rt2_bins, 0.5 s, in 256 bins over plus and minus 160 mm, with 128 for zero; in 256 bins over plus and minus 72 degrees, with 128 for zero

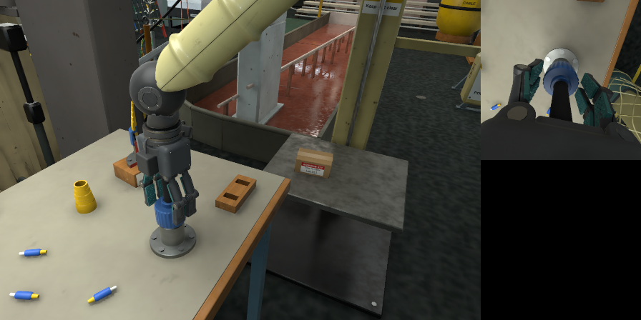R 783 -233 103, 1 0 -100, -99 -12 0, 69. Camera 346 19 513, 60 -60 -53, -69 -72 4

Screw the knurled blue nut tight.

0 128 128 128 128 128 129 183
